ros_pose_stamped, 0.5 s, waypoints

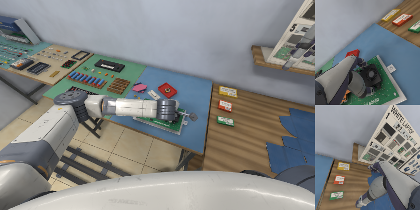R 407 -448 368, 0 0 -100, 62 -79 0, 96, tips 15 -12 123, 21 106 124, 4 106 125, -13 107 122, -28 104 102. L 432 -115 36, 0 -2 -100, -91 42 -1, 54, tips 13 -10 124, 23 -78 125, 6 -79 124, -10 -43 56, -22 -41 51. Base. Head -5 54. Camera 119 -5 566, 59 -5 -81, -9 -100 0
right_pose: {position: {x: 0.4065, y: -0.4484, z: 0.3676}, orientation: {x: 0.945, y: 0.327, z: 0.002, w: 0.001}}
right_gripper: {position: 0.0960}
right_thumb: {thumb_x: 0.0150, thumb_y: -0.0120, thumb_z: 0.1231}
right_index: {index_x: 0.0211, index_y: 0.1056, index_z: 0.1242}
right_middle: {middle_x: 0.0040, middle_y: 0.1063, middle_z: 0.1253}
right_ring: {ring_x: -0.0125, ring_y: 0.1067, ring_z: 0.1216}
right_little: {little_x: -0.0281, little_y: 0.1044, little_z: 0.1022}
left_pose: {position: {x: 0.4317, y: -0.1152, z: 0.0358}, orientation: {x: 0.541, y: -0.841, z: 0.011, w: 0.005}}
left_gripper: {position: 0.0536}
left_thumb: {thumb_x: 0.0127, thumb_y: -0.0100, thumb_z: 0.1236}
left_index: {index_x: 0.0232, index_y: -0.0784, index_z: 0.1248}
left_middle: {middle_x: 0.0059, middle_y: -0.0789, middle_z: 0.1238}
left_ring: {ring_x: -0.0101, ring_y: -0.0427, ring_z: 0.0560}
left_little: {little_x: -0.0218, little_y: -0.0415, little_z: 0.0507}
base: {forward: 0.0000, left: 0.0000, turn_left: 0.000}
head: {pan: -0.089, tilt: 0.941}

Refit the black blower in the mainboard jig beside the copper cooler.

right_pose: {position: {x: 0.4102, y: -0.4498, z: 0.3662}, orientation: {x: 0.945, y: 0.327, z: 0.001, w: -0.001}}
left_pose: {position: {x: 0.4308, y: -0.1135, z: 0.0382}, orientation: {x: 0.540, y: -0.841, z: 0.002, w: 0.006}}
left_gripper: {position: 0.0386}
left_thumb: {thumb_x: 0.0178, thumb_y: -0.0488, thumb_z: 0.1148}
left_index: {index_x: 0.0218, index_y: -0.0586, index_z: 0.1213}
left_middle: {middle_x: 0.0061, middle_y: -0.0611, middle_z: 0.1200}
left_ring: {ring_x: -0.0106, ring_y: -0.0422, ring_z: 0.0565}
left_little: {little_x: -0.0214, little_y: -0.0415, little_z: 0.0507}
base: {forward: 0.0000, left: -0.0001, turn_left: 0.000}
